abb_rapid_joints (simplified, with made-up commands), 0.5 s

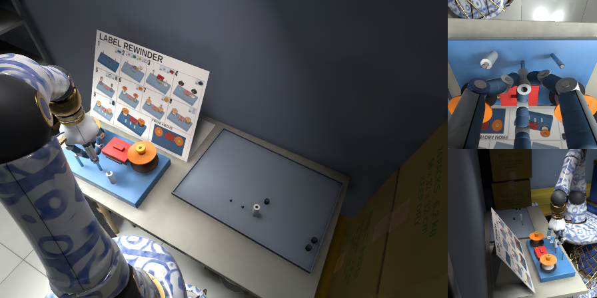R joints -32 15 -1 112 1 53 -10, 407 206 114, 0 0 -100, 76 65 0, 11, tips 0 -12 146, 14 8 146, -10 6 146. Torso joints 505. Camera -12 -192 756, 61 5 -79, 12 -99 4
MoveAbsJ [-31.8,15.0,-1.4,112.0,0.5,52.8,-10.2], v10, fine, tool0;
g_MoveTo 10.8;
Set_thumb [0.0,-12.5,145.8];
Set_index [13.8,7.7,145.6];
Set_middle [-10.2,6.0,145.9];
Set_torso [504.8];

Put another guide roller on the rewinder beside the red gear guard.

MoveAbsJ [-31.7,17.6,-1.2,113.9,0.6,48.3,-10.2], v60, fine, tool0;
g_MoveTo 0.1;
Set_thumb [0.0,1.0,138.6];
Set_index [-4.6,-2.7,134.5];
Set_middle [7.4,-2.0,135.4];
